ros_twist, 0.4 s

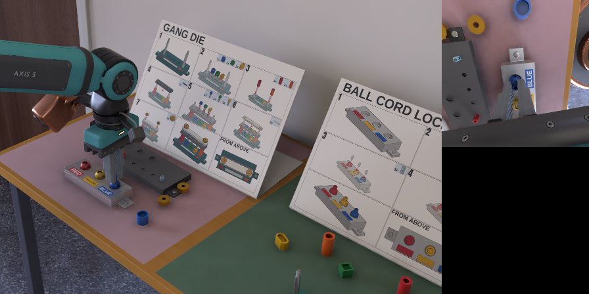R 501 -175 52, -2 0 -100, -99 16 2, 10. Camera -412 -826 837, 77 35 -54, 43 -90 3

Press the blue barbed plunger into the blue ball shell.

twist: {linear: {x: -0.006, y: -0.003, z: 0.023}, angular: {x: -0.03, y: -0.15, z: -0.23}}
gripper: {position: 0.000}
